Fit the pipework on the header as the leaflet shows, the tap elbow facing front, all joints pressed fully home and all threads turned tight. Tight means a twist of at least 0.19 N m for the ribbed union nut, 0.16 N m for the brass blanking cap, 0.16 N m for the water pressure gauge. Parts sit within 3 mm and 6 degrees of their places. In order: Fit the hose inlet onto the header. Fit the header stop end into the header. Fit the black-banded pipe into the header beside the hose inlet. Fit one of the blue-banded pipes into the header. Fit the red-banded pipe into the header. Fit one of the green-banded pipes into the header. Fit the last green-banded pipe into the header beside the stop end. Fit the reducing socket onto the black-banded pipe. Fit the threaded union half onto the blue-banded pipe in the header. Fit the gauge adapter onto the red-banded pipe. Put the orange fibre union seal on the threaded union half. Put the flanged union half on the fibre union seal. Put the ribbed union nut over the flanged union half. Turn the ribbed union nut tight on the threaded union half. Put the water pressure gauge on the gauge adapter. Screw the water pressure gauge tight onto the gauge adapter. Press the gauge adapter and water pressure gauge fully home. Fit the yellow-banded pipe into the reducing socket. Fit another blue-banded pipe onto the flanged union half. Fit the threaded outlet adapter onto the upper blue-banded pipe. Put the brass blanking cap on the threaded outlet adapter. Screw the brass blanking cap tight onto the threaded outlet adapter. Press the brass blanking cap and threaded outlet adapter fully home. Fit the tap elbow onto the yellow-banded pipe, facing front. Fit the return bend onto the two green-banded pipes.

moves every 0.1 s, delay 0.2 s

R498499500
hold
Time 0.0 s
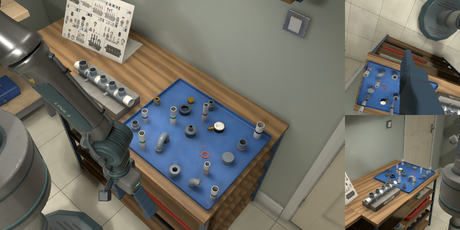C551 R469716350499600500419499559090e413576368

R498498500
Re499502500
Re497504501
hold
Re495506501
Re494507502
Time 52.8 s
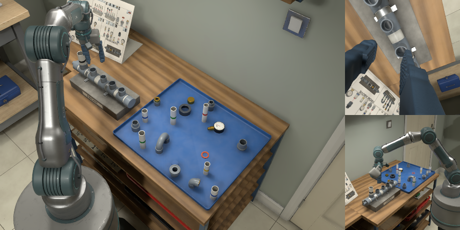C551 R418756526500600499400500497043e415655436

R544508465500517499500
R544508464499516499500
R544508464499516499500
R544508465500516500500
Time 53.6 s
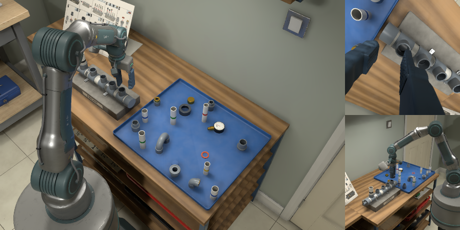C551 R453764498500600500409500541040e428648422

R534527473499513499500
R525536480500509499500
R513535489
R505525495500502499500
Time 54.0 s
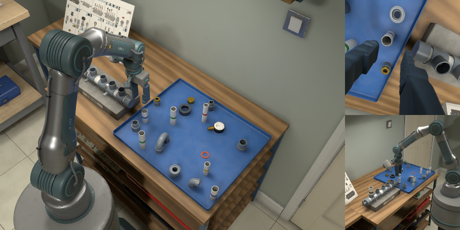C551 R469772487499600499419500558040e435649421

R500511499
R499503499
hold
hold
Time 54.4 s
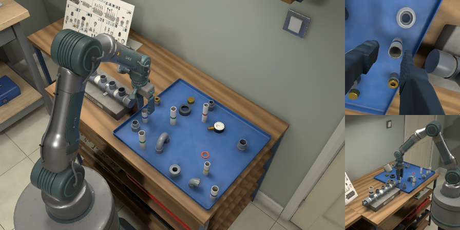C551 R471781485500600499420501561040e437651424

hold
hold
hold
R499499500
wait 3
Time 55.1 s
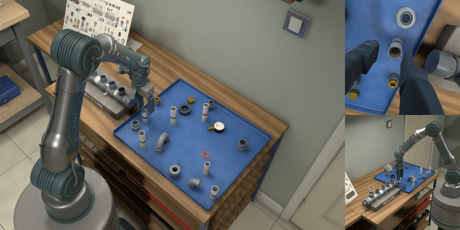C551 R471781485500600499420501561040e437651425

R500504499
R500510499
R501518499
R501522498500499500500
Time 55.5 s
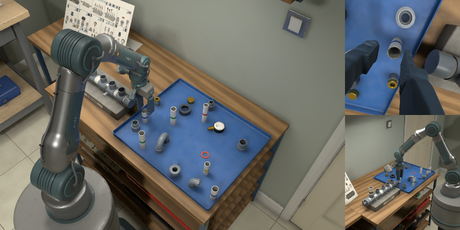C551 R471783485500600499420501560040e438652426

R501520498
R501514498
R501506499
hold
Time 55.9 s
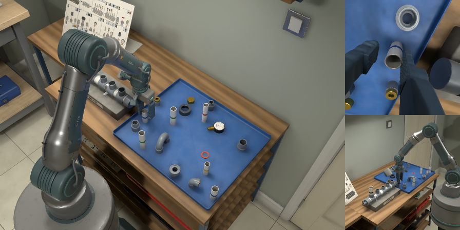C551 R471791485500600499420501560040e440656430

hold
R499499499500500500460
hold
hold
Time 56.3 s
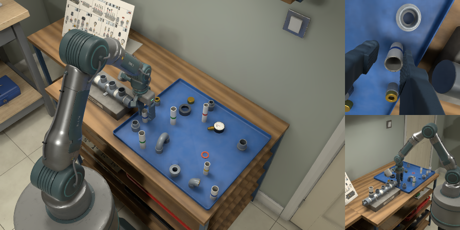C551 R471792485500600499420501560040e441656430

R500498499
hold
hold
R500499499
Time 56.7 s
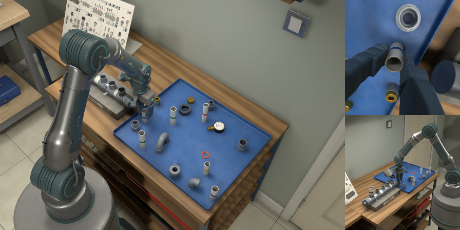C551 R471792485500600499420501560024e441656430

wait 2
R500489499
R499478499
R498461501
R495450503
R489444509500501500500
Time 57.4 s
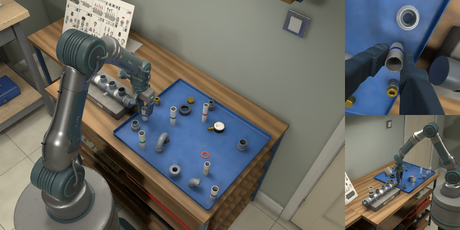C551 R471786485500600499420501560024e440654428

R481446515
R472454523
R464463529500501501500
R458475534
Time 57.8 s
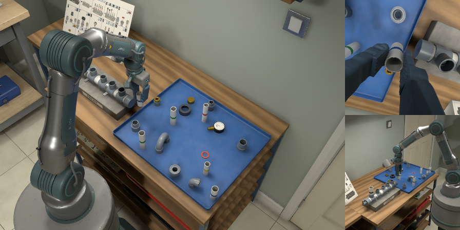C551 R466765489501600499420501561024e433648419

R455483537500501501500
R454490538500501501500
R454493538501502500500
R453495538
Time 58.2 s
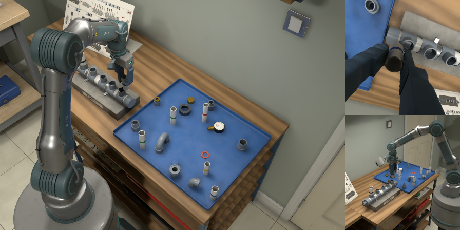C551 R447756505501600498422502562024e425649424

R453495537501501501500
R453495538501501501500
R454495538501502501500
R454497537
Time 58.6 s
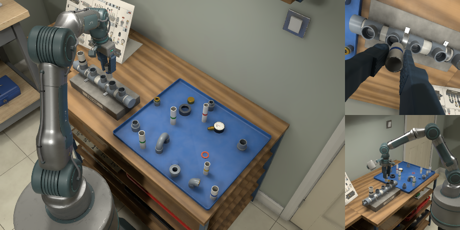C551 R428754521501600498423502564024e418654434

R458499534501501501500
R470507524
R485513512
R496512503
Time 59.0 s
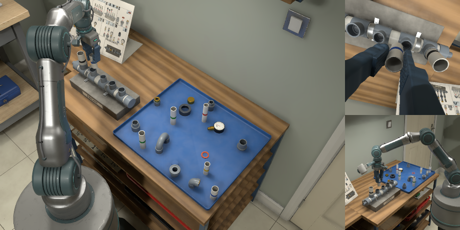C551 R412754534501600498424502565024e412661444

hold
hold
hold
hold
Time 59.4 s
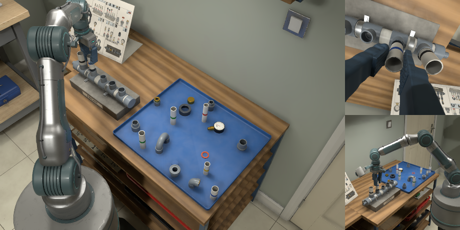C551 R411758535500600499424501565024e411662445

R500503499
R500508499
R500511498
R500512498
R500513498
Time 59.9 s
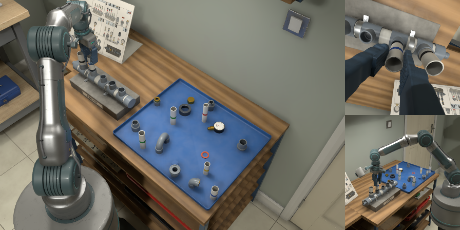C551 R411760535500600499424501565024e411663446

R500515499
R500514498
R500512498
R500508498
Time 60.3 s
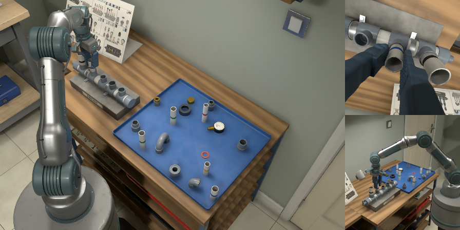C551 R411765535500600499424501565024e411664448

R500508498
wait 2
R500504498
R500500499500501500513
R499500499
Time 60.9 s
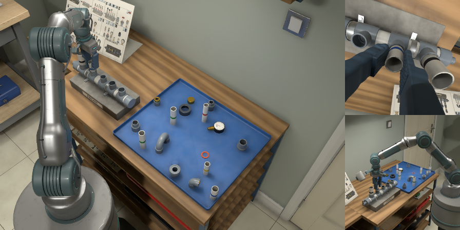C551 R411767535501600499424501565024e411665448

R499499500
R499497499
hold
hold
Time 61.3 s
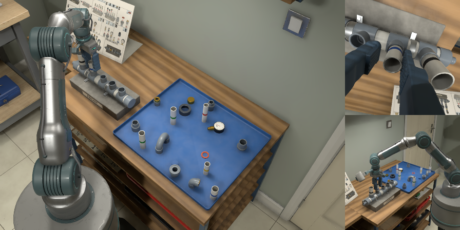C551 R410767536501600499425501566037e411665448

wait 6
R501498498
hold
hold
hold
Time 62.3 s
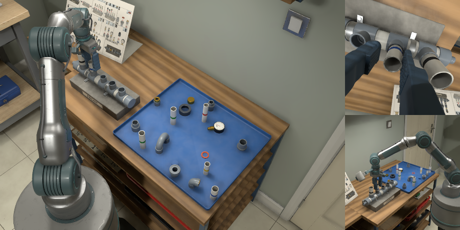C551 R410767536501600499425501566037e411665448

R499490499
R499479499
R499462499
R502454498
R516459493
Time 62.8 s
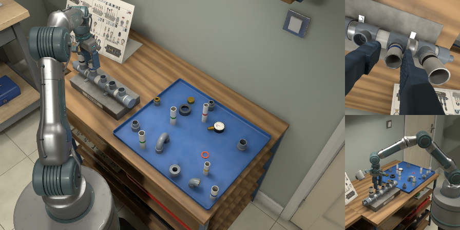C551 R410762536501600499425501566037e411663446

R532474486
R546491480500501500500
R552502478
R554507477500502500500
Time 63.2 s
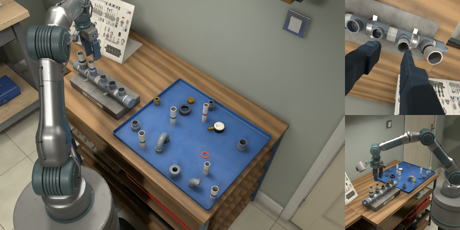C551 R418748533500600499425501566037e416658440

R554508477
R553507477
R553508477499501499500
R553508477499502499500
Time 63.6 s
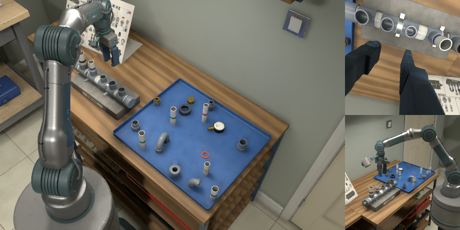C551 R440751524500600500426500567037e424655435

R553508477
R554507477
R554507477500501499500
R553508477500502499500
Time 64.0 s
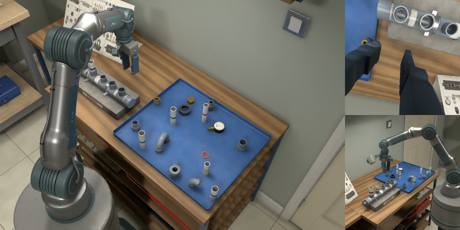C551 R458755517500600499427501568037e431655433

R553508477
R553508477500502499500
R554508477
R553508477
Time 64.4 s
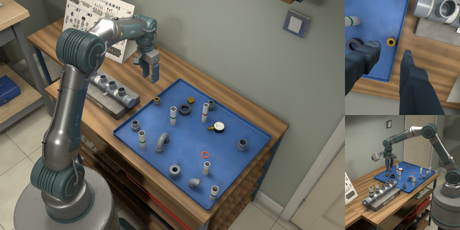C551 R482759507500600499428501570037e442656431

R553508478500501500500
R553508478
R553508478500502499500
R553508477
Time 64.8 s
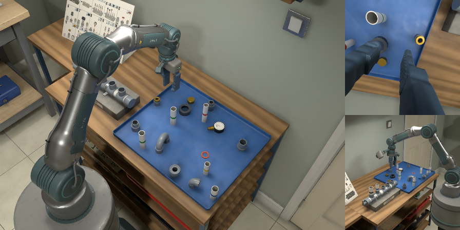C551 R504762499499600499430500571037e453660430

R553507478500502499500
R552507478
R548508479500501499500
R534511485
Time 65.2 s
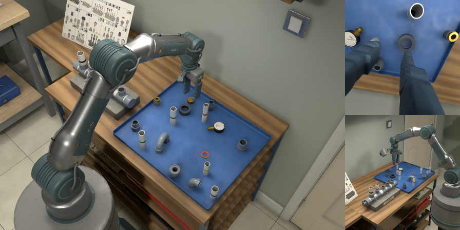C551 R526766490499600499431500573037e464667428

R519513492
R506509497
hold
hold
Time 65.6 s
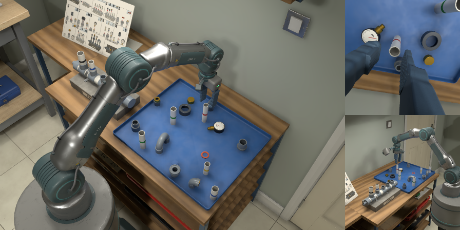C551 R538771485499600499432500573037e471672428

hold
hold
hold
hold
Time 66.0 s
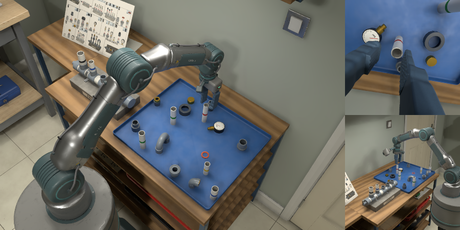C551 R538771485500600499432501573037e470671428

R498499501
hold
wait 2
R499505499
R499512499
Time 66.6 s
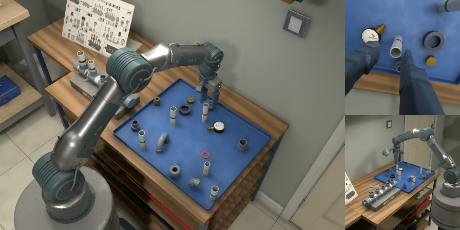C551 R538771485500600499432501573037e470671428

R499521499
R500525499
R500523499
R500516499
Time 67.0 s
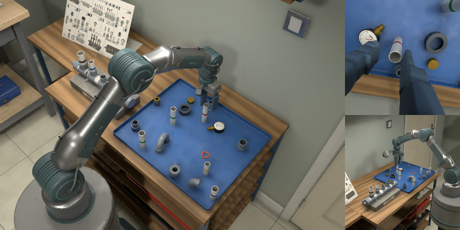C551 R538777485500600499432501573037e471673429

R499507499
hold
R499499499
R499499500500501500463
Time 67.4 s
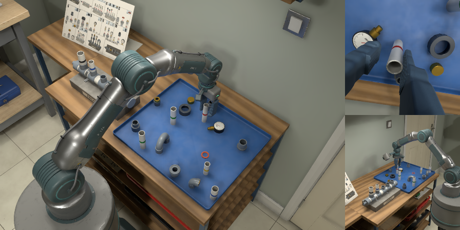C551 R538784485500600499432501573037e473676430

hold
R499499500500500500500
hold
hold
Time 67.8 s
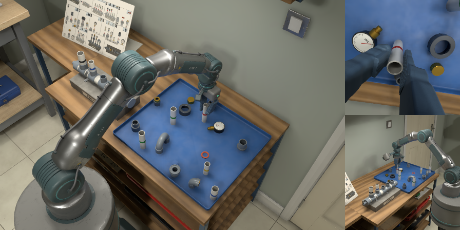C551 R538784485500600499432501573020e473676431

hold
R497489500
R492480502500501500500
R477473508500504500500
R460475514500506500500
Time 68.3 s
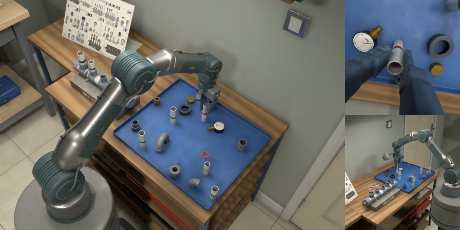C551 R537780485500600499432500573020e472674430

R448478518500507500500
R444481519500508500500
R443482519500508500500
R443482519500508501500
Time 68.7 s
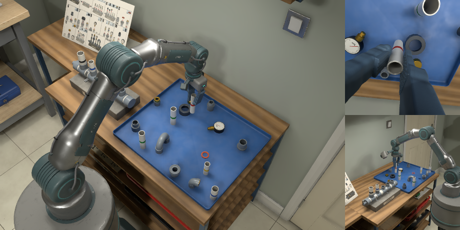C551 R522773491500600499438501579020e464667430

R444482519500508501500
R444483519500508501500
R444483519500508501500
R444482519500508501500
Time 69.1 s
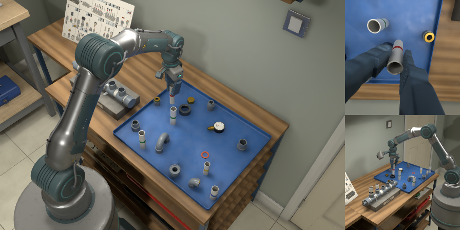C551 R497765499501600499449501586020e448658430

R444483519500509501500
R444482519500508500500
R444483519500508500500
R445482519501508501500
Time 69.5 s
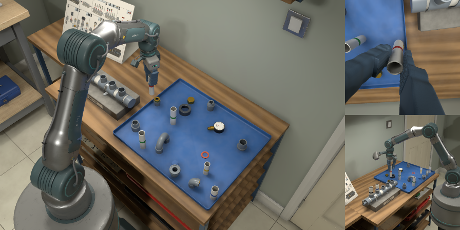C551 R475759507501600499460502592020e437654430

R445483519501508501500
R445482518500508501500
R444482519500508501500
R445483519500508501500
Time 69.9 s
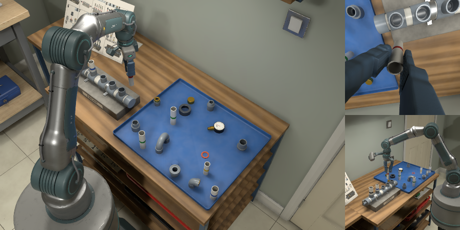C551 R452752515501600499470502596020e427653431

R445484519501508501500
R449488517501508500500
R464499511500506500500
R481510505500503501500
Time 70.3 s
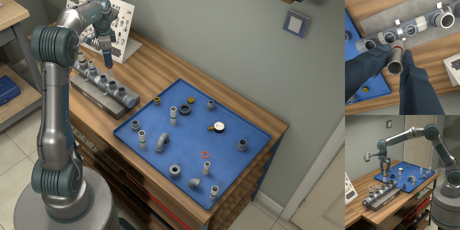C551 R431746523501600499482501598020e419653433

R494511501
hold
hold
hold
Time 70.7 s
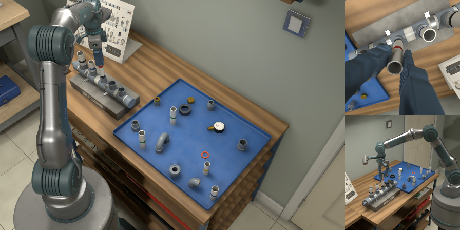C551 R426750525500600499484501599020e417655435

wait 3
R502498498
hold
hold
R500499498
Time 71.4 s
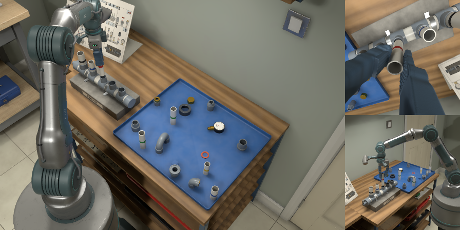C551 R426750524500600499484501599020e417654435

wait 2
R500503498
R500507498
R500511498
R500512498
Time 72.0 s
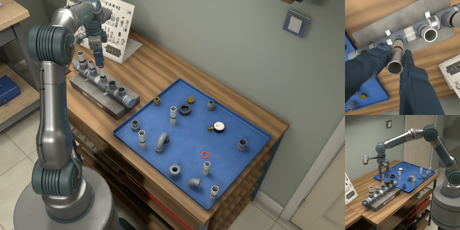C551 R426751524500600499484501599020e418655435

R500514498
R500517498
R500517498
R500512498
